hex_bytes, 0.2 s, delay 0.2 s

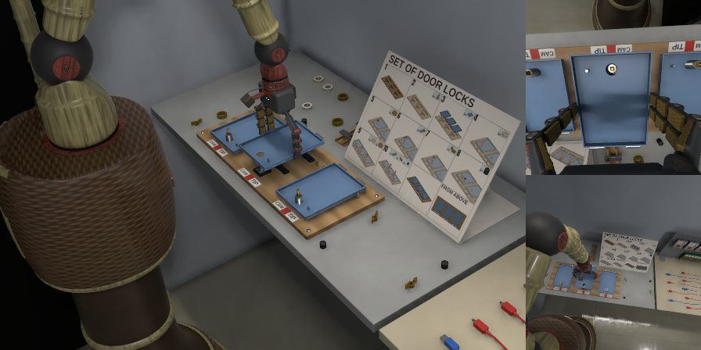R -60 1071 1525, 0 100 0, -52 0 85, 129. Base. Camera 1959, -6 61 79, 99 10 0

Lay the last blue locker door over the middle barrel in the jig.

8017FD87C80080080026C800800800
